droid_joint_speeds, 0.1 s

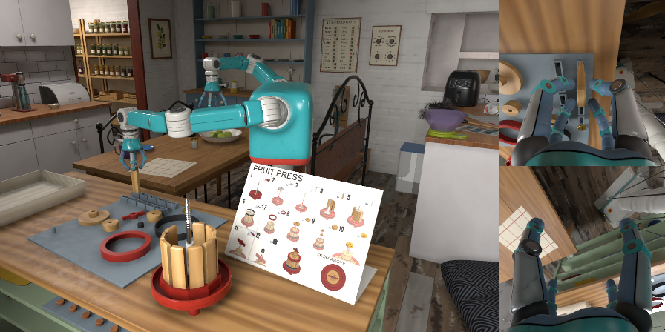R joints 103 78 -82 115 -67 90 147, 394 -280 318, 0 0 -100, 0 100 0, 126, tips 0 -73 123, 72 0 123, 0 72 123, -72 0 123. L joints 78 37 -66 55 -96 89 -37, 600 243 143, 0 -1 -100, 37 -93 1, 32, tips 0 23 123, 23 0 123, 0 -23 123, -23 0 123. Torso joints 512. Base. Camera -121 1615 632, 16 -94 -31, -99 -17 0

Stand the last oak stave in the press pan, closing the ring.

[0.00, 0.00, 0.00, 0.00, 0.00, 0.00, 0.00, 0.00, 0.000, 0.000, 0.000, 0.000, 0.000, 0.000, 0.000, 0.000, 0.000, 0.000, 0.000, 0.000, 0.00, -0.01, 0.00, -0.03, 0.00, -0.01, -0.01, 0.74, 0.000, 0.000, 0.000, 0.000, 0.000, 0.000, 0.000, 0.000, 0.000, 0.000, 0.000, 0.000, 0.000, 0.000, 0.000, 0.00]
